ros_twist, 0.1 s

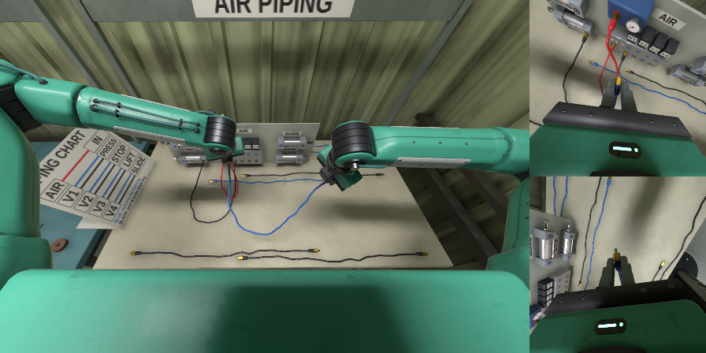R 447 -201 253, 29 -15 -94, -86 -48 -19, 13. L 559 133 232, 48 13 -87, 26 -97 0, 13. Base. Head 0 53. Camera 130 0 690, 60 0 -80, 0 -100 0

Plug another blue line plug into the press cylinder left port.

right_twist: {linear: {x: 0.100, y: 0.214, z: -0.052}, angular: {x: -0.08, y: -0.13, z: 0.67}}
right_gripper: {position: 0.000}
left_twist: {linear: {x: -0.026, y: 0.229, z: 0.054}, angular: {x: 0.03, y: 0.01, z: -0.10}}
left_gripper: {position: 0.000}
cmd_vel: {linear: {x: 0.000, y: 0.000}, angular: {z: 0.00}}
head: {pan: 0.00, tilt: 0.00}
